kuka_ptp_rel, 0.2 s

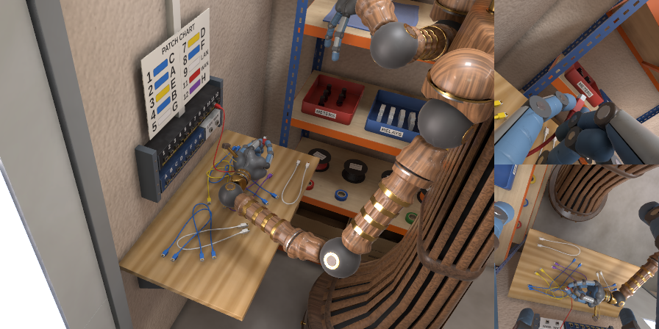R joints -73 103 59 137 -131 -112 -138, 355 -165 592, -19 15 -97, 43 90 5, 195, tips 0 -110 179, 109 0 179, 0 109 179, -109 0 179. L joints 59 29 -86 85 -58 68 -89, 596 -31 216, -6 -100 4, 8 3 100, 0, tips 0 -20 150, 13 -2 181, 0 24 107, -13 -2 182. Torso joints 492. Base. Camera 266 1226 1254, 22 -72 -66, -94 -34 5

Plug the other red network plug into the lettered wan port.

L: PTP_REL {A1 2.90, A2 -3.24, A3 -1.23, A4 1.18, A5 0.20, A6 -3.95, A7 4.33}
